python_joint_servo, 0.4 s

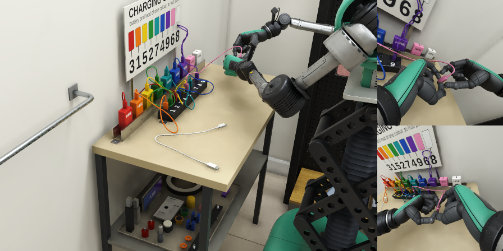R joints 0 44 -3 107 78 -44 22, 483 -207 122, 6 77 -63, 100 -7 2, 13, tips 15 27 125, 15 67 126, 6 44 74, -10 40 66, -22 39 59. L joints 42 13 -73 79 -16 -10 136, 485 -206 97, -2 -95 -31, -100 3 -3, 3, tips 18 -33 106, 19 -57 108, 6 -45 63, -10 -43 56, -22 -41 51. Torso joints 309. Base. Camera 28 1398 744, 33 -80 -50, -92 -40 4
right.servo_j([-0.007, 0.764, -0.060, 1.874, 1.361, -0.772, 0.392])
right.gripper.move(0.013)
right.move_thumb(0.015, 0.027, 0.125)
right.move_index(0.015, 0.067, 0.126)
right.move_middle(0.006, 0.044, 0.074)
right.move_ring(-0.010, 0.040, 0.066)
right.move_little(-0.022, 0.039, 0.059)
left.servo_j([0.730, 0.234, -1.276, 1.381, -0.285, -0.168, 2.378])
left.gripper.move(0.003)
left.move_thumb(0.018, -0.033, 0.106)
left.move_index(0.019, -0.057, 0.108)
left.move_middle(0.006, -0.045, 0.063)
left.move_ring(-0.010, -0.043, 0.056)
left.move_little(-0.022, -0.041, 0.051)
torso.move(0.309)
base.move(0.000, 0.000, 0.000)

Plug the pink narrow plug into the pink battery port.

right.gripper.move(0.000)
right.move_thumb(0.015, 0.037, 0.125)
right.move_index(0.015, 0.058, 0.126)
right.move_little(-0.021, 0.039, 0.059)
left.gripper.move(0.000)
left.move_thumb(0.018, -0.037, 0.105)
left.move_index(0.019, -0.053, 0.106)
left.move_middle(0.006, -0.045, 0.062)
left.move_ring(-0.010, -0.044, 0.056)
left.move_little(-0.021, -0.041, 0.052)
